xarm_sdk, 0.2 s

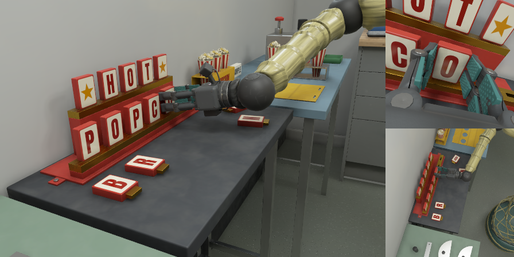R 843 134 75, 97 18 -18, 19 -98 0, 49. Camera 254 782 320, 59 -73 -35, -78 -62 -2
arm.set_servo_cartesian([842.6, 133.8, 74.6, 178.9, -79.9, 11.9])
arm.set_gripper_position(372)

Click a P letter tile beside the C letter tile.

arm.set_servo_cartesian([842.8, 133.5, 62.4, 178.7, -79.8, 12.0])
arm.set_gripper_position(297)
